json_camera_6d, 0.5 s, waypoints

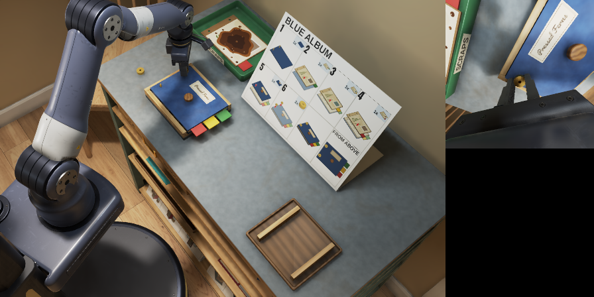R -118 -248 1497, 1 53 85, -9 84 -53, 23. Base. Camera 1196, -1 -53 -84
{"arm": {"position": [-0.118, -0.248, 1.497], "rotation": [0.996, 0.071, -0.058, -0.091, 0.845, -0.527], "gripper": 0.023}, "base": [0.000, 0.000, 0.000]}

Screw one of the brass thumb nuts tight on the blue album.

{"arm": {"position": [-0.118, -0.248, 1.497], "rotation": [0.996, 0.064, -0.055, -0.084, 0.846, -0.527], "gripper": 0.037}, "base": [0.000, 0.000, 0.000]}
